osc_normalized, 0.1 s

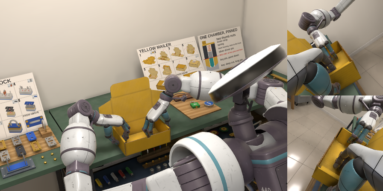R 710 -27 907, -2 -10 -99, 5 99 -10, 56, tips 21 20 153, 30 96 154, 6 97 154. L 733 171 924, -1 -22 -98, 5 97 -22, 15, tips 22 -42 151, 30 -77 152, 6 -79 152. Base. Camera -561 690 1849, 80 -40 -45, -48 -88 -5

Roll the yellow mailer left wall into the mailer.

[0.000, 0.000, 0.000, 0.000, 0.000, 0.000, 0.02, 0.000, 0.000, 0.000, 0.000, 0.000, 0.000, 0.000, 0.000, 0.000, -0.001, -0.009, -0.010, 0.150, -0.008, 0.003, 0.98, 0.000, 0.028, 0.009, 0.001, -0.015, 0.002, 0.000, -0.006, 0.006, 0.000, 0.000, 0.000]
